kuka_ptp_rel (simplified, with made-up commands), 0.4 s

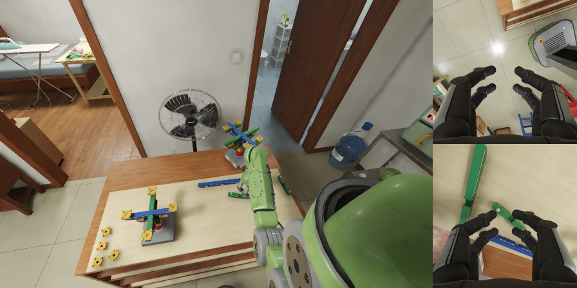R joints 25 -8 41 72 131 133 3, 446 -366 928, 0 0 -100, -22 97 0, 26, tips 18 -21 147, 18 21 147, -18 21 147, -18 -21 147. L joints 51 -22 78 59 64 -152 70, 328 498 1045, 0 0 -100, -55 -84 0, 31, tips 18 24 146, 18 -23 146, -18 -24 147, -18 24 146. Torso joints 838. Base. Head -25 45. Camera 106 -34 1688, 64 -30 -70, -42 -91 0

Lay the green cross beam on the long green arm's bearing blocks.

R: PTP_REL {A1 6.60, A2 7.82, A3 -7.29, A4 -4.27, A5 4.26, A6 -6.05, A7 13.55}
R: GRIP(26.0)
L: GRIP(31.8)
